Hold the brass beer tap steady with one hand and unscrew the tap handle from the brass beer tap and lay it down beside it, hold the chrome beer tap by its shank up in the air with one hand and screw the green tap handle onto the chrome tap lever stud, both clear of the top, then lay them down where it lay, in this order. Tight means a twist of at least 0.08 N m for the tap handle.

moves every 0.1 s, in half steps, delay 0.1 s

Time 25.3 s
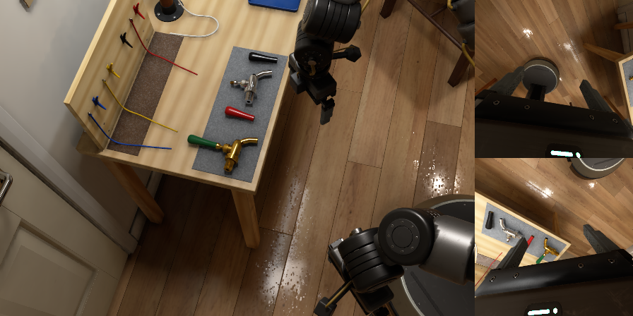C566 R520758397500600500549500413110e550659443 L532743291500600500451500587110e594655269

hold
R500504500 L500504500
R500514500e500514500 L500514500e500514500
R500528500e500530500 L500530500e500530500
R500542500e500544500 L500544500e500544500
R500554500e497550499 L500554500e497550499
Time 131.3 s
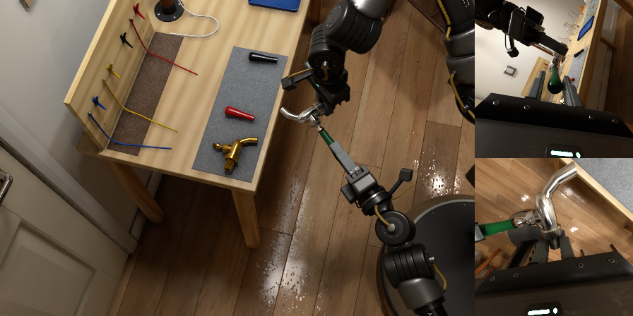C566 R529771399504600494450507587020e568682448 L532767372450501587529594516033e588781254

L500500500562498392500e524554532
L500498500562498392500
L502498499561498394500
L502500499561500394500
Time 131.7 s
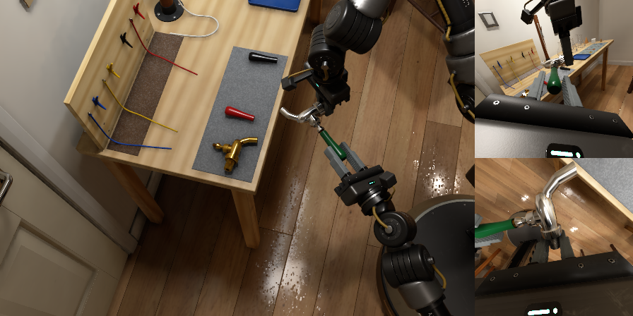C566 R529771399504600494451507587020e568682448 L532767372450501587581537546033e593792260

L500500500561500394500e525540541
L500500500562500392500e519530535
L500500500561498394500e509514518
L502500499561498394500e504506507
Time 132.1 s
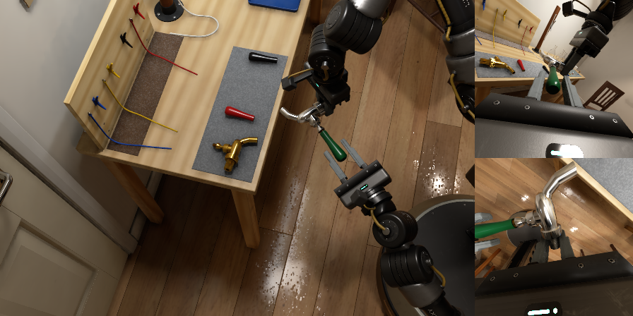C566 R529771399504600494450507587020e568682448 L532767372450501587578456545033e598800268

L502498499561498394500e499498498
L502498499561500394500e501500502
L500498500556500406500e499498498
L500500500545500423466e500500500
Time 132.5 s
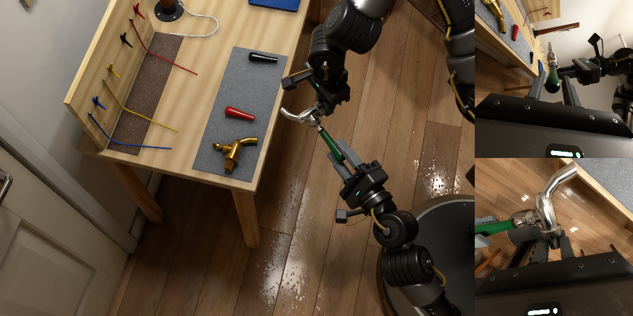C566 R529771399504600494450507587020e568681448 L532767372450501587524404515033e598800269

L500500500528500451500
L502498499513500477500
L503500501503500494500
hold
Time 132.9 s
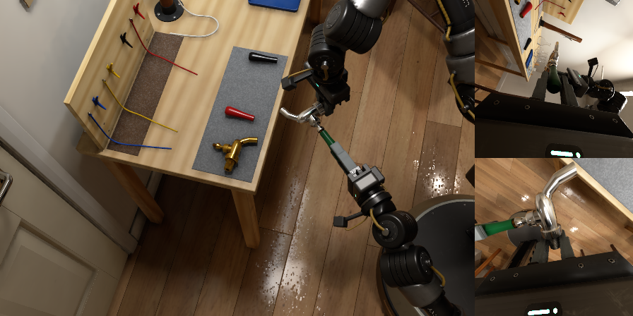C566 R529771399504600494451507587020e568682448 L532767372450501587487401494024e598800270

hold
hold
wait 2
L500498500484500529500e490486481
L500498500466500559500
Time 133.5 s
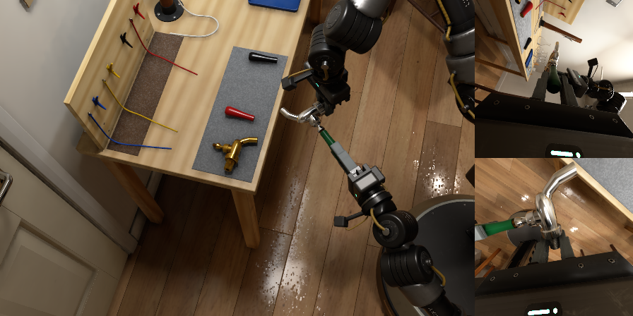C566 R529771399504600494450507586020e568682448 L532767372450501587487401494024e598801270

L500498500450502588500
L502498499442502599500
L502498499439500606500e473452458
L502498499440500607500
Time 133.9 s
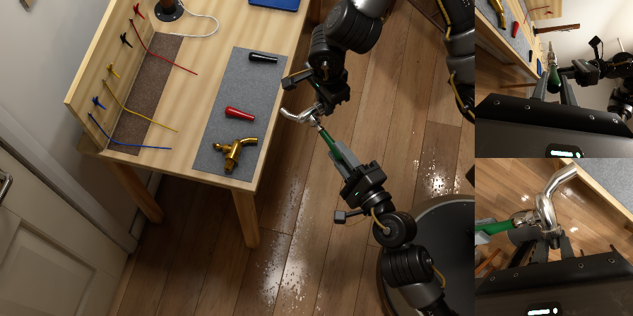C566 R529771399504600494450507586020e568682448 L532767372450501587528406517023e595795263

L500500500439500606500
L500500500439500606500e474442469
L500500500437500607500
L500500500437500607500
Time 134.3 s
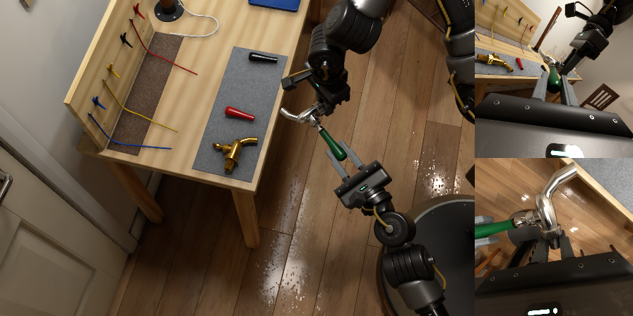C566 R529771399504600494450507586020e568682448 L532767373451500587583470547024e590785256

L500500500437500607500e479440482
L500500500438498608500
L500498500440498607500e480436488
L500498500440500607500
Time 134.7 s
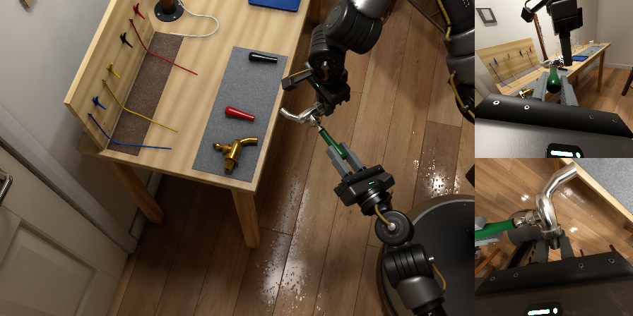C566 R529771399504600494450507586020e568681448 L532767373451501587575551541024e585773252

L500498500438500608500
L500498500440500607500e484434504
L500498500441500609500
L500498500440500607500
